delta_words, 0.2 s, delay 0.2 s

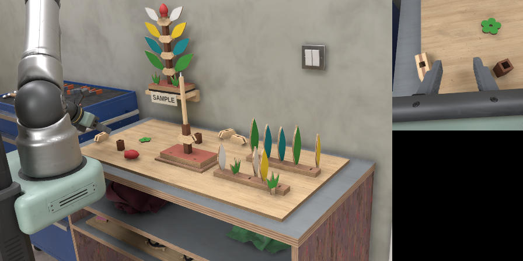R -388 512 1539, 54 64 55, 72 0 -70, 46. Base. Camera 593, -3 33 94, 100 8 0

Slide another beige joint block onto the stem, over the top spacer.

R left 48 down 10 away 26 ccw 14
